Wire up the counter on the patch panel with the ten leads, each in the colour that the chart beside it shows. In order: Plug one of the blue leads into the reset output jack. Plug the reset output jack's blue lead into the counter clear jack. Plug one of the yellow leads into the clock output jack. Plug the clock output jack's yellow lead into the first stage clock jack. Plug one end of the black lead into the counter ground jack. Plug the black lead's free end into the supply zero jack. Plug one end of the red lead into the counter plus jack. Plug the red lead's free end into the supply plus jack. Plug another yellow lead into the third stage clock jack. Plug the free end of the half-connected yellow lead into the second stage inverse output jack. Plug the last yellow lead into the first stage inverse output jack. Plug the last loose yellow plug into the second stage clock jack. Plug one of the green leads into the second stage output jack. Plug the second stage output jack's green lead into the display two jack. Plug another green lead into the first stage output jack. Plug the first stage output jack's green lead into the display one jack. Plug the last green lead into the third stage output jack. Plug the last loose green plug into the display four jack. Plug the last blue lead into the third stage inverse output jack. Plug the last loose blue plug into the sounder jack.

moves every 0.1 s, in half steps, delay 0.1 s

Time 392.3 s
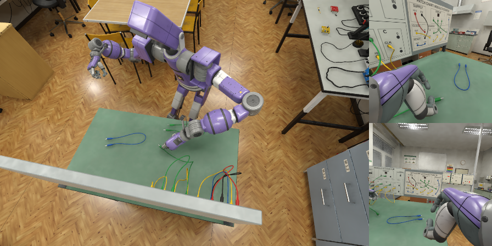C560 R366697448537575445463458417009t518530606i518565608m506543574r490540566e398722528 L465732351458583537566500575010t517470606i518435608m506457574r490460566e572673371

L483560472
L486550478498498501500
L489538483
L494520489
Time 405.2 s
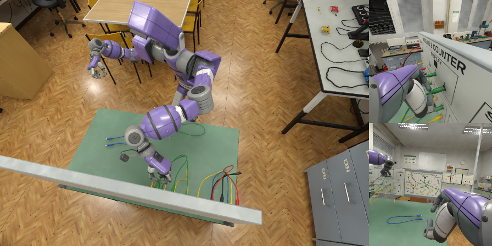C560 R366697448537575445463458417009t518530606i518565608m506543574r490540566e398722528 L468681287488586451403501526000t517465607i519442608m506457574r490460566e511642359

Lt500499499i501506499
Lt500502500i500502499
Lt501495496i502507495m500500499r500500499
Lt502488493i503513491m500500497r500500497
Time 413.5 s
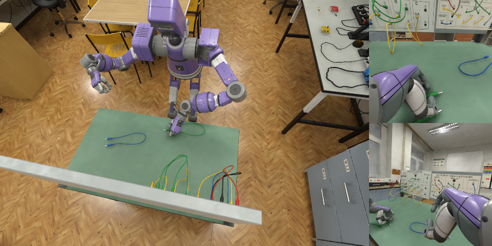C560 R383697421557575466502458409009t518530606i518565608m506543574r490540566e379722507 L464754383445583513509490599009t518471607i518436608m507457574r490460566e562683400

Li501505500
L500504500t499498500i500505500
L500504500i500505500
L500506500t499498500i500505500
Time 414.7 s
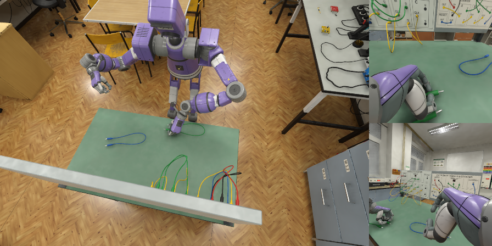C560 R383697421557575466502458409009t518530606i518565608m506543574r490540566e379722507 L464754383445583513508489599000t518466607i520444608m507457570r490460561e562682400

Lm500500497
Lt501492496i502508496m500500497r500499497
L498494500t501490495i502510494m500500497r500499498
L498482498500500502500t501488494i502511493m500499498r500499498
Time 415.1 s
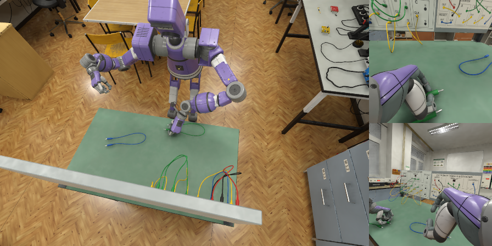C560 R383697421557575466502458409009t518530606i518565608m506543574r490540566e379722507 L464754383445583513508489599000t517466607i519444608m507457566r490459558e562682400

L496466493m500499498r500499499
L496452482500502502500r500499499
L495438477m500499499e502452498
L494426473t504488493e502438498
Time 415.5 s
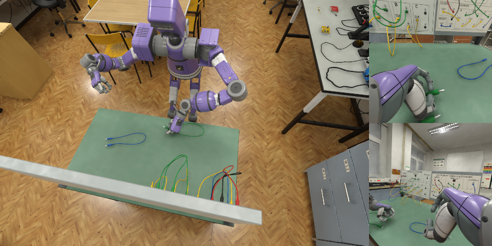C560 R383697421557575466502458409009t518530606i518565608m506543574r490540566e379722507 L464748382444582514509489599000t516465607i524445608m507456563r490457556e563678399

L495420477e500434500
L496424482e503442503
L500436490e501454506
L499466496
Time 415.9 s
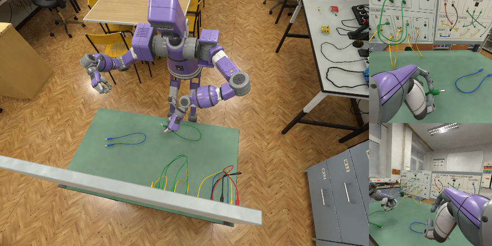C560 R383698421557575466502458409009t518530606i518565608m506543574r490540566e379722507 L463732377444582514509489599000t516465607i525445608m507455563r490457556e563666400

hold
Lt505488493i497511493
hold
B503499497
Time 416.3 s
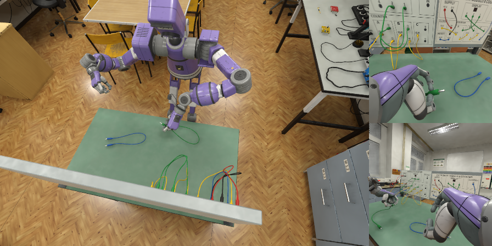C560 R383698421557575466502458409009t518530606i518565608m506543574r490540566e379722507 L463727376444582514509489599000t516465607i523445608m507455563r490457556e563662400

Li502510494 B512496484
L500502498 B525491466
B537487451
B544484444
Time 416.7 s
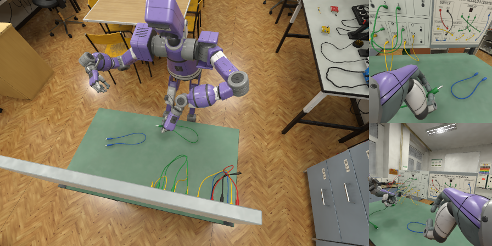C560 R378697423555575463498457410009t518530606i518565608m506543574r490540566e377722508 L455727374445582516514490598000t519465607i519445608m507455563r490457556e556662392

B543484445
B535487455
B520493473
hold
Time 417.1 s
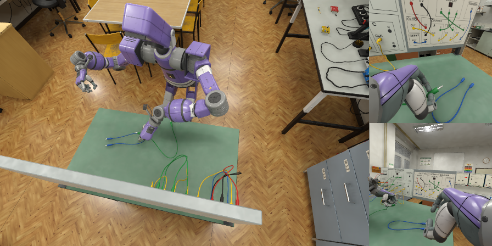C560 R354698424549575455483458411009t518530606i518565608m506543574r490540566e369722510 L423728363449582526530489595000t519465607i519445608m507455563r490457556e526662365

hold
hold
hold
hold
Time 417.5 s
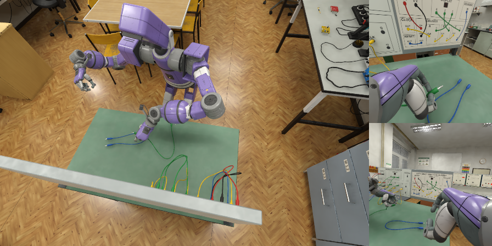C560 R355697425548575455482457411009t518530606i518565608m506543574r490540566e369722510 L423727364449582526531489595000t519465607i519445608m507455563r490457556e526662365

Lt500488494i502511494
hold
hold
hold
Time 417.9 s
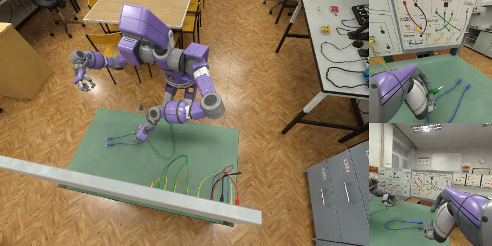C560 R355697425548575455482458411009t518530606i518565608m506543574r490540566e369722510 L423727364449582526531489595000t518465607i521445609m507455563r490457556e526662365

hold
hold
hold
hold
L508490483504486500500
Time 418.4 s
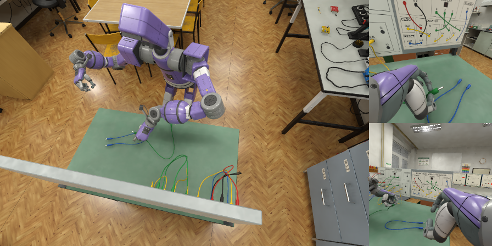C560 R355697425548575455482458411009t518530606i518565608m506543574r490540566e369722510 L423727364449582526531489595000t518465607i522445609m507455563r490457556e526662365

L516478464512472501500
L521470441520456504500
L520468426524444504500t503488493i500511493e511482504
L522470421526436503500t503487492i500512492e499480503
